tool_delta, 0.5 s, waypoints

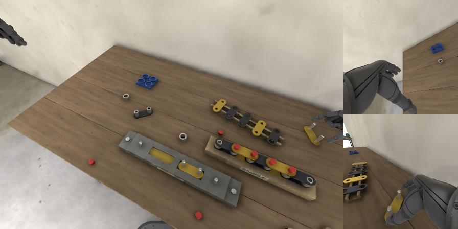R 518 477 308, -60 80 -4, -7 0 100, 51, tips 12 -4 104, 12 82 105, 5 36 59, -8 34 52, -19 34 47. L -389 220 358, 0 100 0, -3 0 -100, 81, tips 13 10 103, 18 -89 104, 3 -90 105, -11 -90 102, -24 -88 86. Base. Head 1 52. Camera 522, 0 79 61, 100 0 0

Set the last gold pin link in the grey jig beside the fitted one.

R502500480500500500499t500500500i500500500m500500503r500500504l501499503 L500500500500500500500 B500500500
